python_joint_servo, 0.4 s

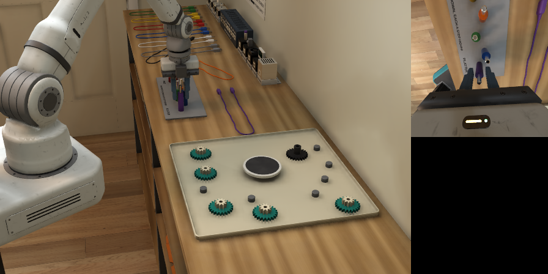R joints -19 47 94 0 39 139, 610 192 62, 0 1 -100, 86 -51 0, 28. Torso joints 580. Base. Camera -367 -1116 837, 55 67 -49, 77 -64 -1
arm.servo_j([-0.334, 0.814, 1.640, 0.007, 0.683, 2.429])
arm.gripper.move(0.028)
torso.move(0.580)
base.move(0.000, 0.000, 0.000)

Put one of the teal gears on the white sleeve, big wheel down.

arm.servo_j([-0.318, 0.707, 1.671, 0.007, 0.756, 2.405])
arm.gripper.move(0.039)
